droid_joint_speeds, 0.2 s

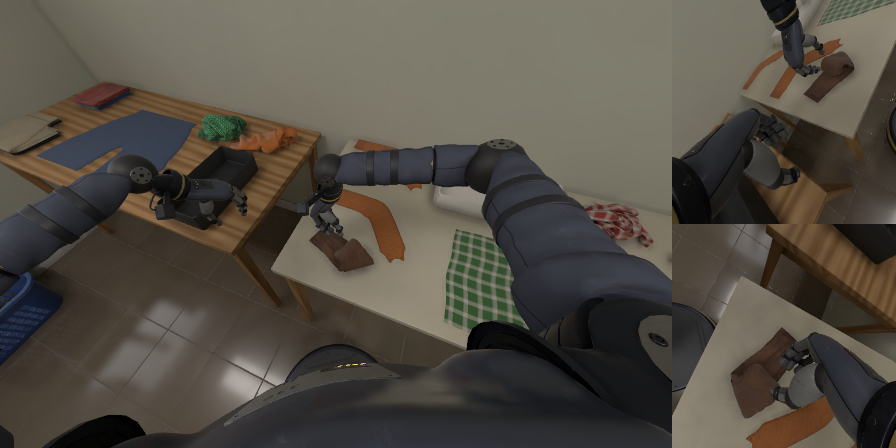R joints 77 27 -97 93 75 -74 25, 477 -85 907, -38 -38 -84, 61 58 -54, 32, tips 15 23 125, 21 70 125, 4 70 125, -13 71 121, -27 73 110. L joints 67 54 -75 95 96 -55 -33, 541 190 977, -1 0 -100, -39 92 0, 50, tips 15 -14 124, 21 -79 126, 4 -79 125, -13 -79 122, -28 -82 109. Torso joints 767. Base. Head -12 55. Camera 120 -16 1467, 56 -12 -82, -21 -98 0

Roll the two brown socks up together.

[-0.05, 0.35, 0.04, 0.48, -0.34, 0.27, 0.43, 0.62, 0.000, -0.010, 0.000, 0.000, 0.008, 0.000, 0.000, 0.012, 0.000, 0.000, 0.006, 0.000, 0.000, 0.006, 0.000, 0.01, 0.00, 0.00, 0.01, -0.01, 0.00, 0.02, 0.47, 0.000, 0.000, 0.000, 0.000, 0.000, 0.000, 0.000, 0.000, 0.000, 0.000, 0.000, 0.000, 0.000, 0.000, 0.000, 0.000, 0.000, 0.000, 0.00, 0.00, 0.00]
